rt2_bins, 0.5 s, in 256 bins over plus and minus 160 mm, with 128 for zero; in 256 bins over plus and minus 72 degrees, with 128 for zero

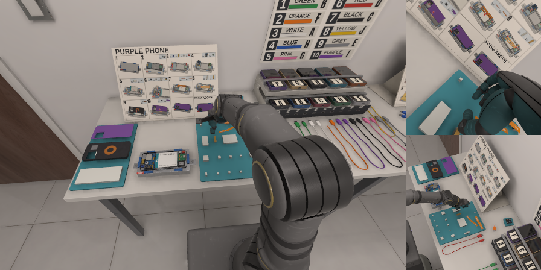R 502 78 51, -4 8 -100, 100 1 -4, 12, tips 14 22 91, 14 57 92, 5 37 62. Base. Head -5 48. Camera 18 152 555, 67 -6 -74, -9 -100 0

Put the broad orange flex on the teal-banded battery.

0 168 36 120 123 127 130 218 128 128 128 128 128 128 128 128 128 128 128 128 128 128
